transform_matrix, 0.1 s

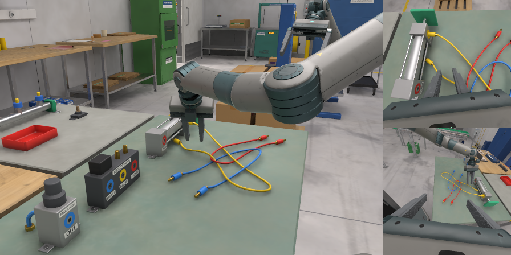R 442 -70 1148, 1 80 -60, 100 1 3, 128. L 666 320 907, 20 -46 -86, -92 -40 -1, 34. Camera 132 1232 1310, 48 -81 -33, -86 -51 0
right matrix: -0.028 1.000 0.006 0.442 0.602 0.012 0.798 -0.070 0.798 0.026 -0.602 1.148; gripper: 0.128
left matrix: 0.340 -0.918 0.204 0.666 -0.793 -0.397 -0.462 0.320 0.505 -0.005 -0.863 0.907; gripper: 0.034

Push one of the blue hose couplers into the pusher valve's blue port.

right matrix: -0.029 1.000 0.007 0.442 0.602 0.012 0.799 -0.071 0.798 0.027 -0.602 1.148
left matrix: 0.313 -0.931 0.187 0.678 -0.805 -0.365 -0.469 0.293 0.505 -0.004 -0.863 0.907
